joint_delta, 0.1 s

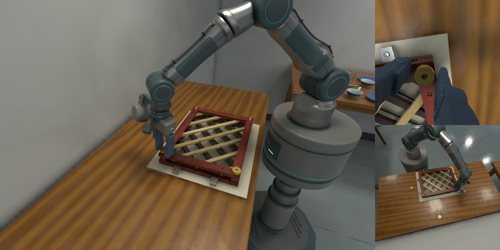R joints -15 46 83 -6 48 156, 662 144 75, 6 -7 -100, 67 -74 9, 41. Torso joints 202. Base. Camera 585 742 576, -3 -83 -56, -100 3 2

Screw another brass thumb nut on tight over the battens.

R501500502517482239500 B500500500
